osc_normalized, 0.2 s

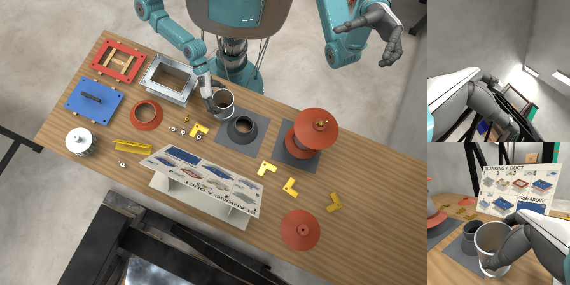R 399 1 117, 9 66 -74, 99 -14 0, 79, tips 14 0 124, 21 94 125, 4 94 125. L 473 290 687, 73 -67 13, -63 -73 -25, 96, tips 15 12 123, 21 -106 124, 4 -106 125. Base. Camera 899 43 1251, -27 -4 -96, -16 99 1

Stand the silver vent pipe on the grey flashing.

[0.021, 0.019, 0.167, 0.000, 0.000, 0.000, -0.34, 0.000, 0.000, 0.000, 0.000, 0.000, 0.000, 0.000, 0.000, 0.000, 0.000, 0.000, 0.000, 0.000, 0.000, 0.000, -1.00, 0.000, 0.000, 0.000, 0.000, 0.000, 0.000, 0.000, 0.000, 0.000, 0.000, 0.000, 0.000]
